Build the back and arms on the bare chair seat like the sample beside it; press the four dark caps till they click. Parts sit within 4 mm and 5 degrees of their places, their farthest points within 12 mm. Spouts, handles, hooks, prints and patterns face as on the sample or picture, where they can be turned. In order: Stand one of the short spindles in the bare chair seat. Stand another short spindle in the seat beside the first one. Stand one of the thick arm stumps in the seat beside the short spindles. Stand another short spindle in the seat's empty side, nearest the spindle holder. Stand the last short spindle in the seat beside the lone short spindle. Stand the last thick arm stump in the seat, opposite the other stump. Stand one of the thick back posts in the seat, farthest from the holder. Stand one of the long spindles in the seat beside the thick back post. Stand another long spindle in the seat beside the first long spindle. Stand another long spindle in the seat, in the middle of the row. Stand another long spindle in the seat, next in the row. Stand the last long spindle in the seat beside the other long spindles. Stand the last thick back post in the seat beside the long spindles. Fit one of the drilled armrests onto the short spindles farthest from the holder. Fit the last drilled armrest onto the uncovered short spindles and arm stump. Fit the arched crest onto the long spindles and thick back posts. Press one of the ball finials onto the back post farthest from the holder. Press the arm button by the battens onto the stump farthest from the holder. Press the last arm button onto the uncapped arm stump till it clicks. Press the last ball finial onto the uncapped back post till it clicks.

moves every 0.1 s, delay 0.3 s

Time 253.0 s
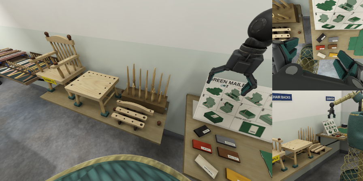C541 R597572334500600500576500435112e611470223 E541541

hold
R499500500
R497500501501500501500
R494501503502500503500
R490501504502500504500e501501500
R486502506504500506500e500500500
R481501508505501508500e503501499
R478501509506501510500e505502498
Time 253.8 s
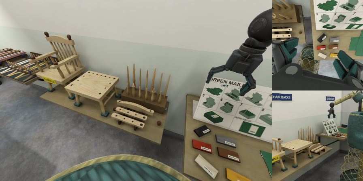C541 R596573335497600502576504435112e612470223 E541541

R476501510507501511500e505503498
R472499512508502512500e507504497
R470496514509503513500e508504497
R470494516510504515500e508504497
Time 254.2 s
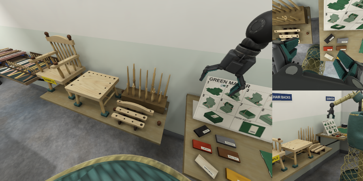C541 R587573338485598510574518435112e613471222 E541541

R469491517511505516500e509505496
R470489518512507516500e510505495
R471486519513509516500e511505495
R475483520512510517500e512506495
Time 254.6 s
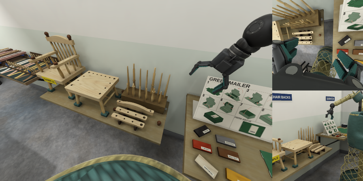C541 R574571345466591524564541435112e616472222 E541541

R479482520512512517500e512507495
R484481520512514516500e513508494
R489480519511516516500e513508495
R496481519510518515500e513508495
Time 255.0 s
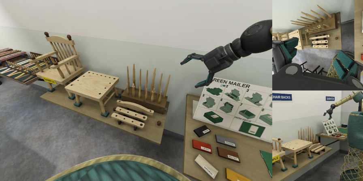C541 R562565353451575545542566438112e619474220 E541541

R502484517508520514500e513509495
R509487514507522513500e514510495
R515491511505523512500
R520497507502524510500e513509495
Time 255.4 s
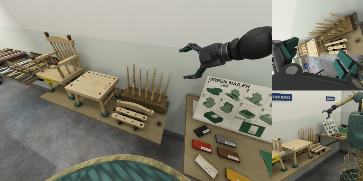C541 R558557362451555568510581442112e624477218 E541541

R524500503499524508500e510507495
R526500499498525506500e508506494
R527499496497525504500e506504494
R528496494496524502500e503501494
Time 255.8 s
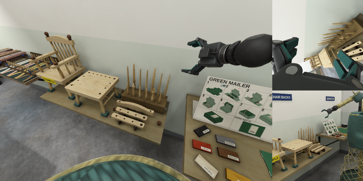C541 R566554366470544585476583449112e629480216 E541541

R527495490494524501500e500498494
R527496485493523500500e499498495
R528501481490522500500e501500495
R529509479487520501500e503502498
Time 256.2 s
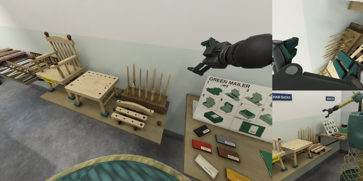C541 R578553364500548588454578457112e631481213 E541541

R528517479484516502500e506505500
R525521479482512503500e508507501
R521523478482509504500e508509501
R517522477482508505500e509509501
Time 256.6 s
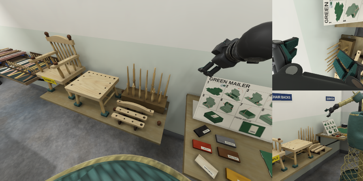C541 R591555355524562575440570462112e633483211 E541541

R513521476482506506500e509509502
R509519477482504506500e508508502
R505517477483503506500
R502515477484502507500
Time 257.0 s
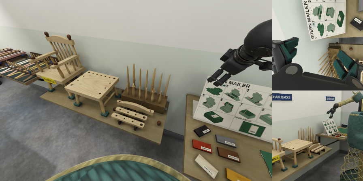C541 R600565345528581552430554453112e637487211 E541541

R500512478485501508500
R498509480486500508500
R497507482487499507500e504505502
R496506484488499507500e503504502
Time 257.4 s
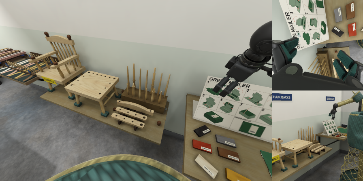C541 R602573334520594529424533445112e641491211 E541541

R495504486490499506500e504504501
R496503487492498506500e504504500
R497501489493498505500
R497501492494499504500
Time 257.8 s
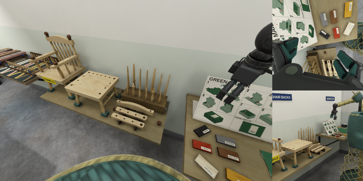C541 R600576326509599511422514440112e643493212 E541541

R497501495496500504500
R498500496
R499500497499499501500
hold
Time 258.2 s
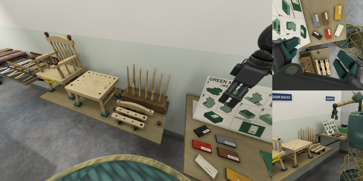C541 R599577321502600502422502437112e645495212 E541541

hold
hold
hold
B500500501
